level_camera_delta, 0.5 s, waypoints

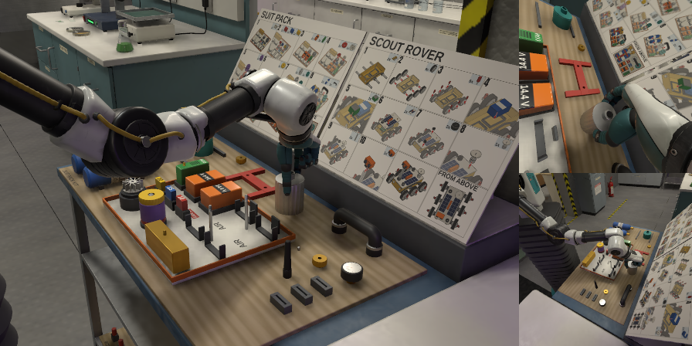R 61 483 1016, 0 100 0, 20 0 98, 52, tips 15 13 124, 24 80 125, 6 80 125, -10 40 63, -21 39 57. Base. Camera 535, 0 42 91, 100 0 0

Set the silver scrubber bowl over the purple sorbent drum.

R500459501500500500485t502527495i499486498m500486497r500500495l500500496 B500500500
